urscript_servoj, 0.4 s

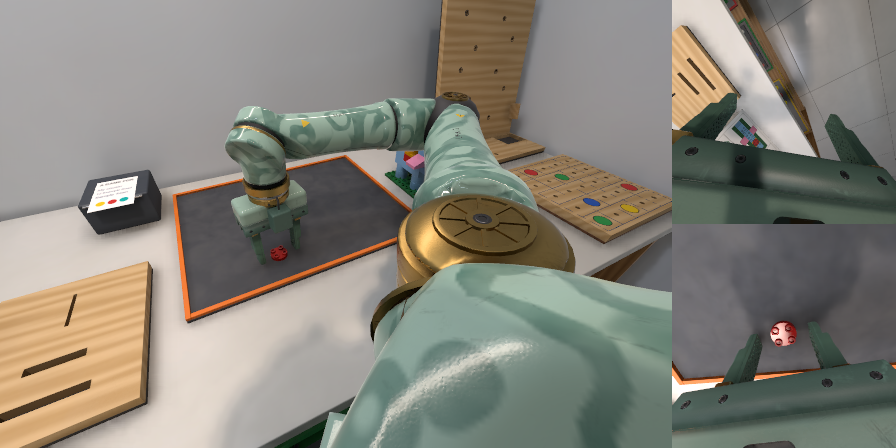R joints 104 92 -82 129 -125 110 40, 417 -407 23, 1 -1 -100, -63 -78 0, 58. L joints 151 29 -100 98 163 -116 106, 511 110 236, 1 0 -100, 0 100 0, 110. Torso joints 112. Base. Head -73 39. Camera 207 -82 390, 23 -74 -64, -96 -29 0
servoj([1.8194, 1.6132, -1.4254, 2.2580, -2.1883, 1.9206, 0.7039]) # right
rq_move(120) # right
servoj([2.6307, 0.4999, -1.7485, 1.7083, 2.8494, -2.0222, 1.8555]) # left
rq_move(0) # left
set_torso([0.112])
set_base([0.000, 0.000, 0.0000])
set_head([-1.2728, 0.6882])

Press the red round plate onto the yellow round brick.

servoj([1.8097, 1.6132, -1.4331, 2.2576, -2.1896, 1.8994, 0.7138]) # right
set_base([0.000, 0.000, 0.0001])
